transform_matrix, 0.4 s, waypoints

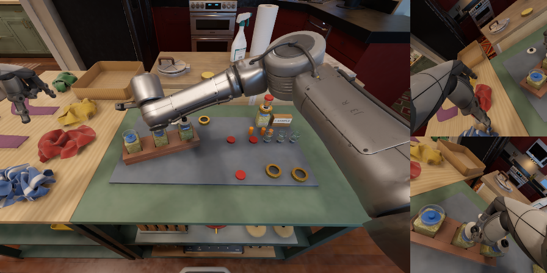R 636 190 157, 0 0 -100, 98 20 0, 8, tips 16 33 135, 16 67 136, 7 48 73, -11 44 65. L 545 482 306, 0 1 -100, -100 -10 0, 72, tips 9 9 133, 17 -110 135, 6 -48 88, -11 -43 81. Base. Head 0 46. Camera 136 4 600, 69 0 -72, 0 -100 0
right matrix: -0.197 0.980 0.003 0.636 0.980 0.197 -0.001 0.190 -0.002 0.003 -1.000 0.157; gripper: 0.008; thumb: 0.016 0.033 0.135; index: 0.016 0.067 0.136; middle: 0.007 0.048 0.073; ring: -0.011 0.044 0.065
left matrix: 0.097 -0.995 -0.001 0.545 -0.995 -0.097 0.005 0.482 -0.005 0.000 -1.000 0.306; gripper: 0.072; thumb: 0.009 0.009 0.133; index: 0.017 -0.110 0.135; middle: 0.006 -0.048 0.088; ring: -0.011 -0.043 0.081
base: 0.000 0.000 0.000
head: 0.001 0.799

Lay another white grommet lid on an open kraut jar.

right matrix: -0.196 0.981 0.003 0.636 0.981 0.196 -0.002 0.190 -0.002 0.003 -1.000 0.157; gripper: 0.009; thumb: 0.016 0.032 0.135; index: 0.017 0.068 0.136
left matrix: 0.097 -0.995 -0.001 0.545 -0.995 -0.097 0.005 0.482 -0.006 0.000 -1.000 0.306; thumb: 0.009 0.010 0.133; index: 0.017 -0.112 0.135; middle: 0.006 -0.047 0.080; ring: -0.011 -0.043 0.072
